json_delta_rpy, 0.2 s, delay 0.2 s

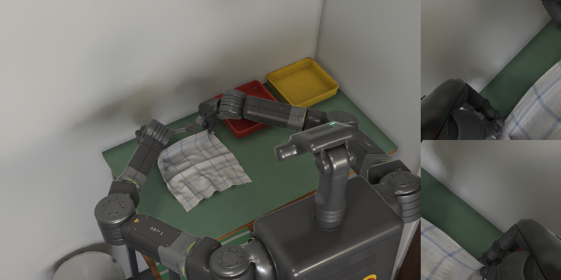R 661 -30 34, 2 0 -100, 99 10 2, 0, tips 15 41 125, 26 48 125, 8 49 126, -10 43 56, -22 42 51. L 651 151 34, 2 0 -100, -99 15 -2, 0, tips 17 -44 125, 25 -49 125, 8 -49 127, -10 -43 56, -22 -42 51. Base. Camera -581 574 1588, 58 -29 -76, -45 -89 -1

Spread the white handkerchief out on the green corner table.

{"right": {"position": {"x": 0.4, "y": 0.0, "z": -0.9}}, "left": {"position": {"x": 0.3, "y": -0.5, "z": -1.1}}}
